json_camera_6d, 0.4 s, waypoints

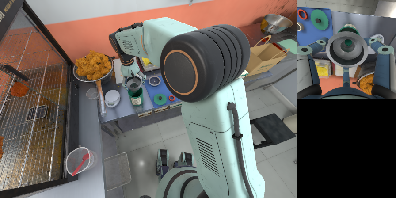R -86 -97 641, 7 50 86, -99 -8 12, 93, tips 0 -57 147, 47 26 147, -47 26 147. Camera 723, 0 -49 -87
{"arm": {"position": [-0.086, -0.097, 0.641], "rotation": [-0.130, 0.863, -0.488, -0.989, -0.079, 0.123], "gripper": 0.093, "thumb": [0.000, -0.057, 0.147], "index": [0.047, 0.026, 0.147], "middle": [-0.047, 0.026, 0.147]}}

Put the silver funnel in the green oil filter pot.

{"arm": {"position": [-0.086, -0.073, 0.684], "rotation": [-0.130, 0.863, -0.488, -0.988, -0.071, 0.138], "gripper": 0.078, "thumb": [0.000, -0.048, 0.147], "index": [0.042, 0.020, 0.147], "middle": [-0.042, 0.020, 0.147]}}
